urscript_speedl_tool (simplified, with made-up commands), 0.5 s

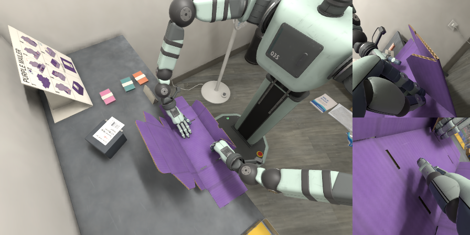R 12 741 396, 0 100 0, 60 0 -80, 25, tips 46 87 62, 23 121 81, 4 130 84, -15 122 81. L 180 702 253, -15 95 28, 48 32 -82, 0, tips 11 -33 104, 18 -40 105, 4 -41 105, -10 -42 102. Base. Camera 1510, 0 86 50, 100 0 0

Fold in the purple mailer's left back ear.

right: speedl(in_tool([0.000, 0.000, 0.000, 0.00, 0.00, 0.00]), a=5)
right: rq_move(221)
right: set_thumb([0.000, 0.000, 0.000])
right: set_index([0.000, 0.000, 0.000])
right: set_middle([0.000, 0.000, 0.000])
right: set_ring([0.000, 0.000, 0.000])
left: speedl(in_tool([-0.013, 0.115, -0.048, 0.31, -0.01, -0.01]), a=5)
left: rq_move(255)
left: set_thumb([0.000, 0.000, 0.000])
left: set_index([0.000, 0.000, 0.000])
left: set_middle([0.000, 0.000, 0.000])
left: set_ring([0.000, 0.000, 0.000])
set_base([0.000, 0.000, 0.000])
